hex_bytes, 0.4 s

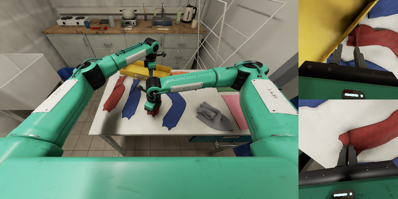R 20 526 325, 0 100 1, 47 -1 89, 4. L 10 471 601, 0 100 -1, 16 -1 -99, 30. Base. Head 0 52. Camera 1425, 0 79 62, 100 0 0

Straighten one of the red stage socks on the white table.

800800800800800800FCB7A571D7F67F9816B34BA8800800800800800
